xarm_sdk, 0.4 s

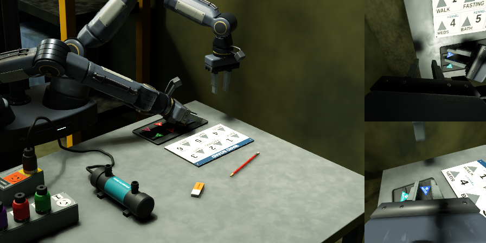R 452 425 21, 11 86 -49, 99 -12 0, 29. L 463 517 107, 0 0 -100, -12 -99 0, 33. Camera 1874 -747 908, -71 55 -44, 60 80 3
right.set_servo_cartesian([452.4, 424.5, 20.9, -179.7, -60.4, 82.6])
right.set_gripper_position(226)
left.set_servo_cartesian([463.5, 516.6, 107.0, 179.9, 0.0, -6.7])
left.set_gripper_position(258)

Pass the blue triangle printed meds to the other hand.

right.set_servo_cartesian([452.4, 423.9, 52.0, -179.7, -60.4, 82.6])
right.set_gripper_position(203)
left.set_servo_cartesian([459.3, 485.4, 96.7, 179.9, 0.0, -7.2])
